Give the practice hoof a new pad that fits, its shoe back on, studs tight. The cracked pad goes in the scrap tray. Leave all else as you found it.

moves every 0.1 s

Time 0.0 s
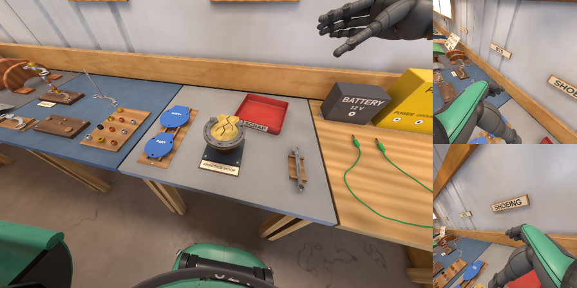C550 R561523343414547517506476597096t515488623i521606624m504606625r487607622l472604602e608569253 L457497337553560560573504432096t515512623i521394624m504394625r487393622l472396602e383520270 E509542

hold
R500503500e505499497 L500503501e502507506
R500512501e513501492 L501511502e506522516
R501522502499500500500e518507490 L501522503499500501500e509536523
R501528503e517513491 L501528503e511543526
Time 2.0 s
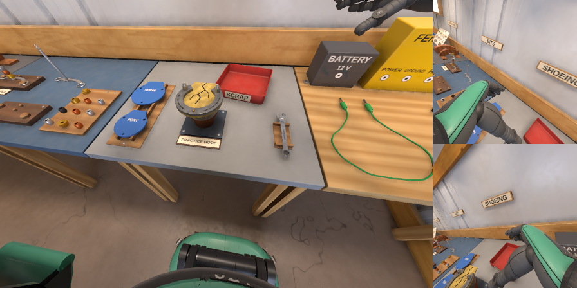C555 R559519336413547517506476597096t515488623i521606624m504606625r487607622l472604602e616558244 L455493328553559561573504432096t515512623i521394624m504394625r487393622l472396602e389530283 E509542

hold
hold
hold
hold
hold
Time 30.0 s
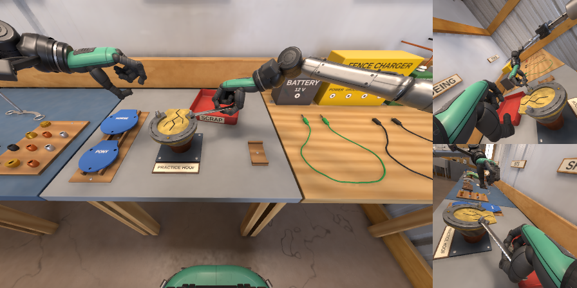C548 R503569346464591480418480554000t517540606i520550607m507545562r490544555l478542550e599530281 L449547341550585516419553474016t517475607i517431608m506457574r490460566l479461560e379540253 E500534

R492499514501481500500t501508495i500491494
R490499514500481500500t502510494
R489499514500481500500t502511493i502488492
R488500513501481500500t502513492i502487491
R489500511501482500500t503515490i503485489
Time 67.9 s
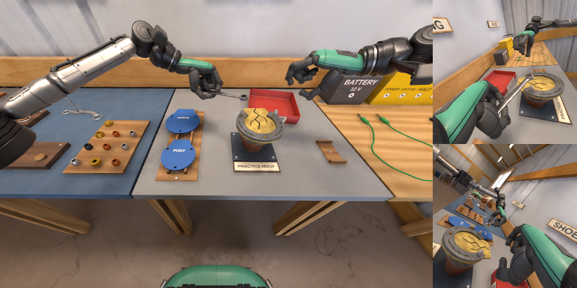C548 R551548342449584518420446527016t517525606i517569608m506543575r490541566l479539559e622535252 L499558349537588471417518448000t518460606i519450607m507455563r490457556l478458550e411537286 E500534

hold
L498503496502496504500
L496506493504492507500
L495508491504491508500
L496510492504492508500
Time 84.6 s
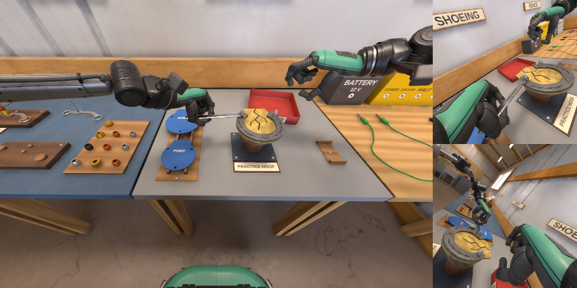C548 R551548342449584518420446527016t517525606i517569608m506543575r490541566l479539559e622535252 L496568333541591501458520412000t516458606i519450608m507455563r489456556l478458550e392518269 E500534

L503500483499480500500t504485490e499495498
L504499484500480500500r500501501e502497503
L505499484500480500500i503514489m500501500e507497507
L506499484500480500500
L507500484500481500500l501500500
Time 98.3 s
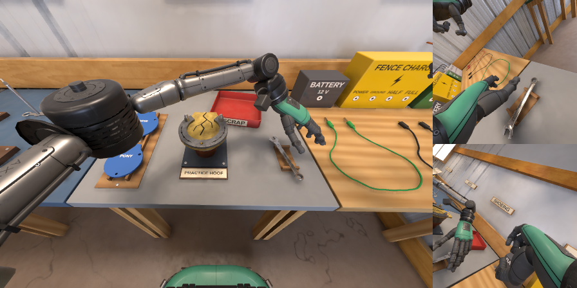C548 R600533315460576551455435561016t517525606i517569608m506543575r490541566l479539559e625534197 L554579325508600500405508531042t577424590i524364604m504369619r483390620l467420605e456535293 E500534

Lt487484490i501498498m500493494
Lt496506506i494521518m499521512r501506504l498496497
Lt493521514i491555530m499569515r502543516l501515510
Lt482535514i492582522m501596482r505586497l512559512
Lt470543502i497570507m503576455r506583460l519577482
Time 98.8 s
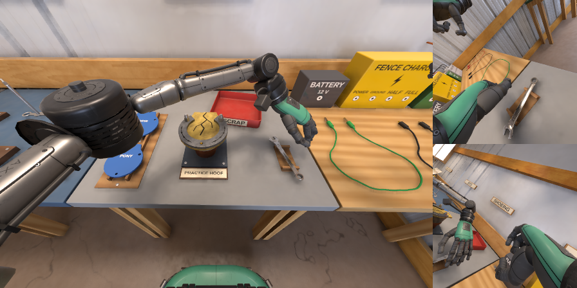C548 R600533315460576551455435561016t517525606i517569608m506543575r490541566l479539559e625534197 L554579325508600500405508531000t556412586i518394624m503401625r484391619l459391596e456535293 E500534

Lt471536493i501542497m502534455r505550451l515558460
Lt481522493i501514497l510522465
Lt490509497i500504499m500501493
Lt497503498i500503499r500500494l501500495
Rt504502501i499503502 Lt498502499l500499496
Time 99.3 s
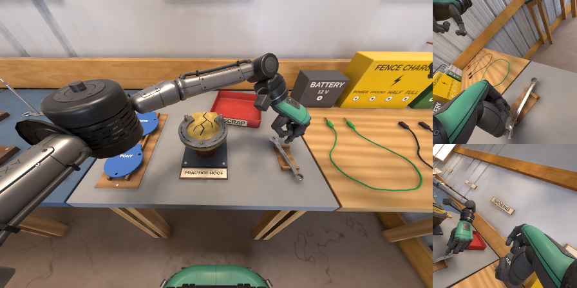C548 R600533315460576551455435561016t517525606i517569608m506543575r490541566l479539559e625534197 L554579325508600500405508531000t523453582i517450625m506456575r490460571l477462564e456535293 E500534

Rt525514503i499521508m499500515r500499507l500500501 Li500501500r500499496
Rt543533496i501548505m498529545r499506532l500499513 Lt498502499i500501500
Rt544550482i507559494m498582543r494547553l493522540
Rt523557470i510550482m499601513r494592533l483565537
Rt495550470m500575485r494591501l479578513
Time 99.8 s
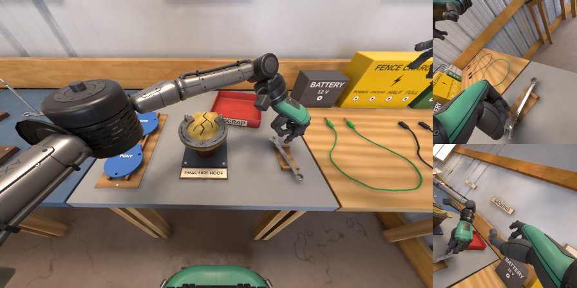C548 R600533315460576551455435561031t566564599i520625611m504596627r488564614l477547590e625534197 L554579325508600500405508531000t521456580i517452625m506457575r490459566l477461560e456535293 E500534

Rt487530480i504511490l487558488
Rt493510492i500500501m500507494
Rt498493505i494478519m500480512r500494504l500504496
Rt495478513i491445530m500432516r502451517l502484510
Rt483465513i492419522m501404483r505411495l511441510
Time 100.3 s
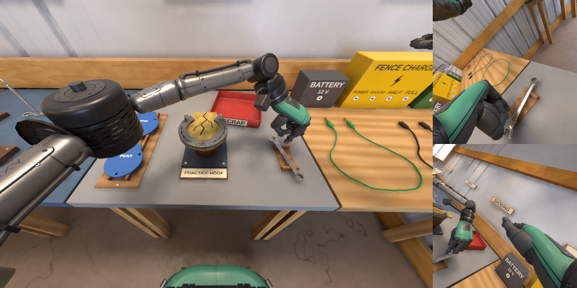C548 R600533315460576551455435561010t557594581i520619618m504620622r483623614l460614593e625534197 L554579325508600500405508531000t521456580i517452625m506457575r490459566l477461560e456535293 E500534

Rt471457503i497434508m502424455r506418461l517424481
Rt472463495i501462498m502465455r506455447l513444459
Rt481476496i501488498m501493478l509480462
Rt490489496m500499493
Rt496496499i500497499m500500497l501500495
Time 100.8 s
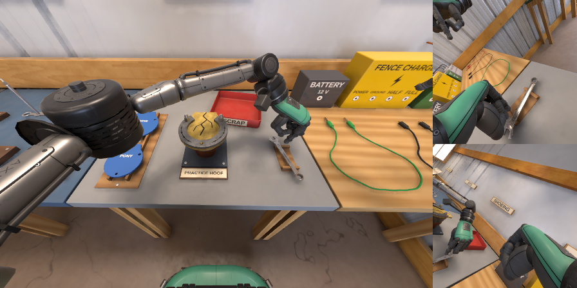C548 R600533315460576551455435561000t524546582i517553626m506544576r490541567l477539561e625534197 L554579325508600500405508531000t521456580i517452625m506457575r490459566l477461560e456535293 E500534

Rt497498498i500495498 L496493500500499499500
L488481500500496498500
R492501501 L480467500500492497500
R478504504499498499500 L473458500500489496500e460478501
R463507507498497497500 L470455500500488496500e456476497
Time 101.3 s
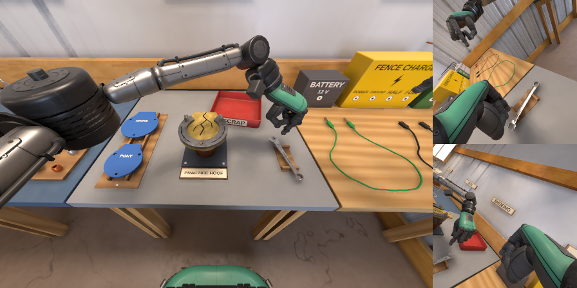C548 R598533315460576551455435561000t521544581i517548624m506544574r490541566l477539560e625534197 L549570325511599500403511523000t521456580i517452625m506457575r490459566l477461560e444530294 E500534

R453509510497496497500 L469454500500488496500e458476494
R448511511496496497500 L466460501500487495500
R446511511497496497500 L460467503500485494500
R445511510497496496500 L454480506500483494500
R445510510497495496500 L451491507500483494500e448497480
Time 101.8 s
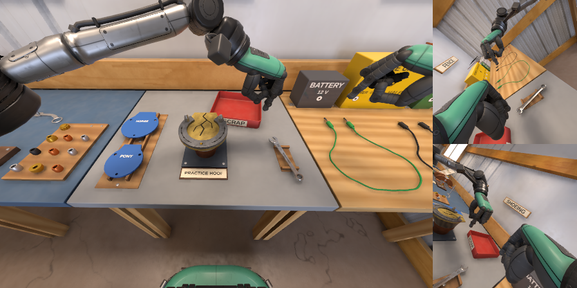C548 R570539321461582543446442561000t521544580i517548624m506544574r490541566l478539560e628530208 L529550327521598506402521496000t521456580i517452625m506457575r490459566l477461560e420522289 E500534

R446510511497495497500 L450499508500483494500e451500477
R447511511497496497500 L451501508499483494500e454502474
R447511511497496497500 L451500508500483494500e456502470
R447511510497496497500 L451502508500483494500
R447511511497496497500 L451502508500482494500
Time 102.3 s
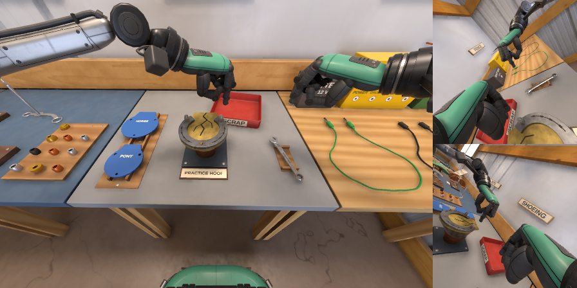C548 R545545325463586536438448559000t521544580i517548624m506544574r490541566l478539560e628532231 L506549331528595513410531470000t521456580i517452625m506457575r490459566l477461560e396523274 E500534

R447511511497496497500 L451502508499482494500
R447511511497496497500e483507554 L458506507500485495500
R447511511497496497500 L471515505500490497500
R447511511497496497500 L485517502500495498500
R447512511497496497500
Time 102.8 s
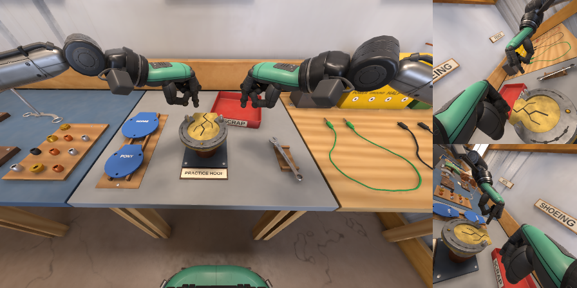C548 R515552331466590527430456557000t521544580i517548624m506544574r490541566l478539560e618537259 L486554335533592521424539448000t521456580i517452625m506457575r490459566l477461560e384527261 E500534

R451510510498496497500 L499503500
R457509509498497497500
R470506506499498498500
R486502502
R498500500
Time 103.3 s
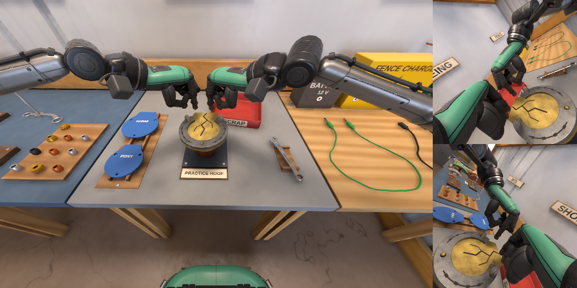C548 R497555334468592522426461555000t521544580i517548624m506544574r490541566l478539560e605539275 L485555335533592521424539448000t521456580i517452625m506457575r490459566l477461560e384528261 E500534

hold
hold
hold
hold
L500499501
hold
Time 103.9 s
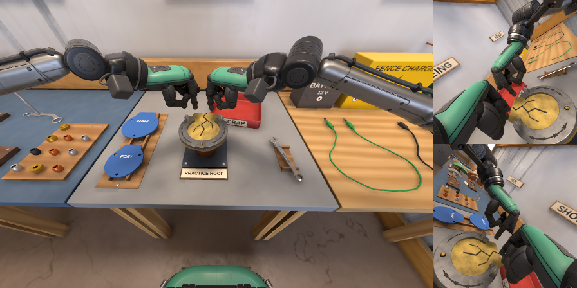C548 R497555335468592523426461555000t521544580i517548624m506544574r490541566l478539560e605539275 L485555335533592521424539448000t521456580i517452625m506457575r490459566l477461560e384528261 E500534

L500500500
hold
hold
R504505501 L500505495
R508510502500499500500 L500510491500500501500
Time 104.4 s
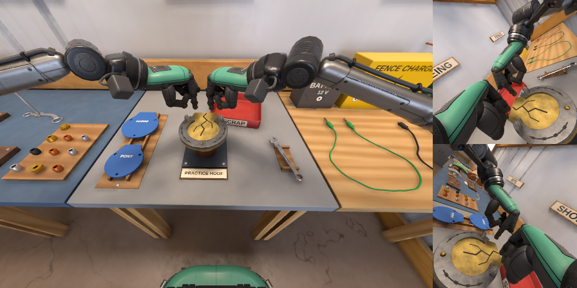C548 R497556335468592523426461555000t521544580i517548624m506544574r490541566l478539560e606539275 L485555335533592521424539448000t521456580i517452625m506457575r490459566l477461560e384528261 E500534

R510512503 L500512489
R509511502 L500511489
R506508500e505499495 L498509493
R504505497 L496505497
R505501495 L494501497
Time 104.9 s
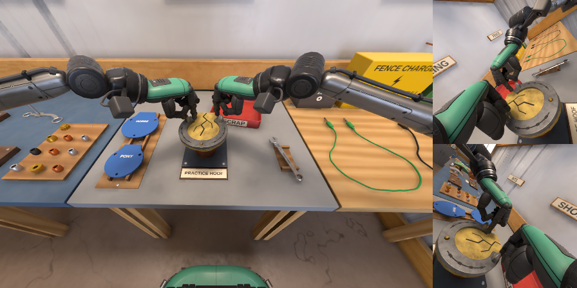C548 R501561335468592522426461554000t521544580i517548624m506544574r490541566l478539560e609540272 L485561331532592521423538448000t521456580i517452625m506457575r490459566l477461560e382529258 E500534

R506500492 L492500495
R502499486i499504502 L486500502
R497499479i500500501 L481500510e497499494
R502500480i499503501 L479500506
R509500486i500497499 L481500496i501504499
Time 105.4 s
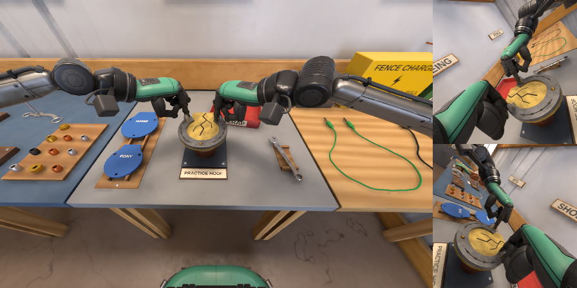C548 R502561328468592523426460554000t521544580i516557627m506544574r490541566l478539560e612540268 L477561332532593520423538448000t521456580i517449625m506457575r490459566l477461560e380529254 E500534

R507500494i501494499 L493499494i501504499
R503500502499500500500i501491498 L505498499
R505501515i501491498 L516499497i500501500
R507501524i501491497 L520500491
R503500526i501491497 L522501494
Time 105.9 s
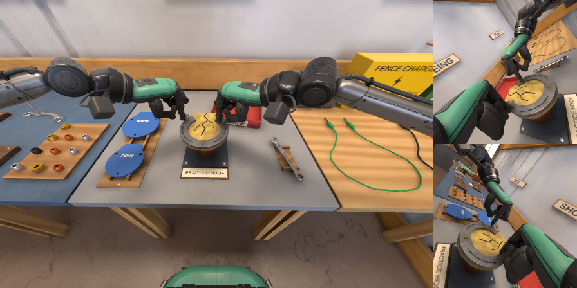C548 R503561329467592521425461553000t521544580i517551625m506544574r490541566l478539560e613541269 L479561330532592521424538448000t521456580i518458622m506457575r490459566l477461560e380529254 E500534

R500500521 L525501502i499496501
R499500507 L515499506
R503500499i500502501 L501499504i498488505
R500500488 L487501505
R495499478i500502501 L479499509i500498501
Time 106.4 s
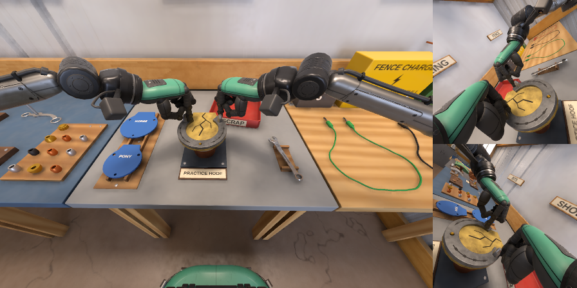C548 R503561332468592522426461554000t521544580i518547624m506544574r490541566l478539560e610541269 L482561330532593520423538448000t521456580i517452624m506457575r490459566l477461560e380529256 E500534

R500499478i499502500 L478499505i500499500
R508500483i500496499e511495487 L482500494i500503499
R507500492i501491497 L493499493
R502499501i502486496 L505499499
R504500514i502485496 L515500497
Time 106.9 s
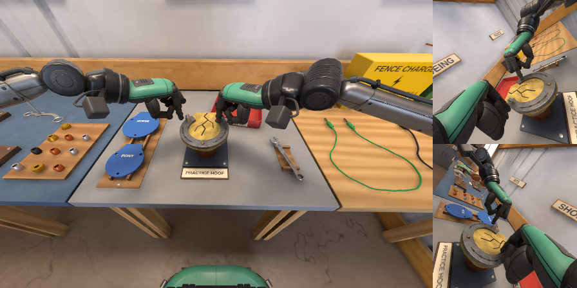C547 R503561327467592522425461554000t521544580i516553626m506544574r490541566l478539560e613540268 L476561331532592521423538448000t521456580i517453624m506457575r490459566l477461560e379530253 E500534

R507501524i502488496 L519500491
R503501525i501494498 L523500493i500498501e506495511
R502501523i500499500 L526500501i500497501e509493516
R507502516 L516501508
R506502502i500499500 L502501505i498490504
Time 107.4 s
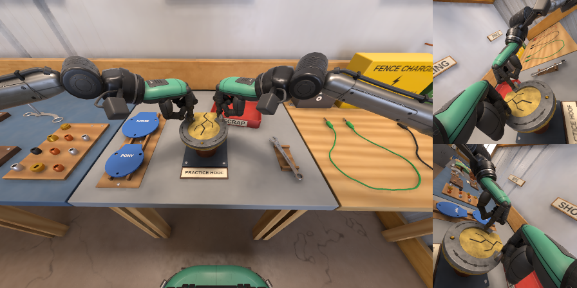C548 R502561334468592521425461554000t521544580i518544623m506544574r490541566l478539560e609540271 L484561330532593521423538448000t521456580i518456623m506457575r490459566l477461560e381528257 E500534

R500500487i500501500 L486500504i499494502
R494499477i500502501 L478498508i499498501
R500499478i500502501 L479499503i500499501
R507500482i500498500 L484500494i500501500
R508500493 L494499493i500502499
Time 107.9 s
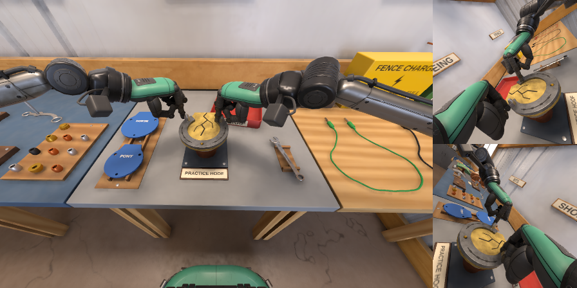C548 R503561326468592521425461554000t521544580i517556627m506544574r490541566l478539560e613540267 L476561331532592521424538448000t521456580i517451625m506457575r490459566l477461560e379530252 E500534

R503499502i500493498 L505499499
R503500516i501493498 L515500497
R506500525i501493498 L519501492i500501500
R503501526 L523501494i499496502
R501501524e491497511 L524500504
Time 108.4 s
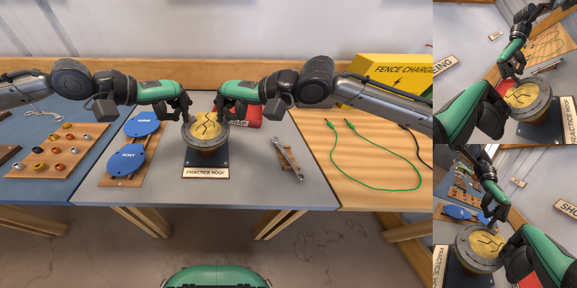C547 R503561331467592521425461553000t521544580i518546624m506544574r490541566l478539560e612541271 L482561329532592521424538448000t521456580i518459622m506457575r490459566l477461560e382529256 E500534

R505501516i499499500 L514500508i499493503
R505501501i499500500 L500501505i499493503
R500499486i499502501 L486499504i500498501
R494499477 L479498508i500499500
R500499479 L480499503i500501500
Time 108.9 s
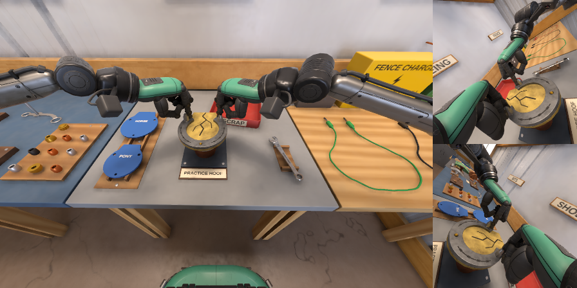C548 R502561330468592522426461554000t521544580i516553626m506544574r490541566l478539560e611540269 L480560332532592521423538448000t521456580i517448626m506457575r490459566l477461560e380530255 E500534

R508500483i501496499 L483501494i500502499
R509500492 L494499493i500502499
R504500502 L505499499i500501500
R504500515i500493498 L516500497e504494507
R505501524i500494498 L519501492
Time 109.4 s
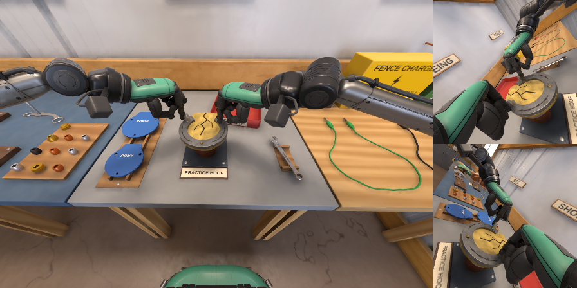C547 R503561327467592521425461554000t521544580i518549625m506544574r490541566l478539560e612540268 L477561331532592521424538448000t521456580i517453624m506457575r490459566l477461560e379530253 E500534

R502501527i500497499 L523501494
R501502525i499501500 L526501501i499495502
R506502517 L515500508i499494502
R506502502i499502501 L501501505i498489504
R500500487i499504502 L486500504i499495502
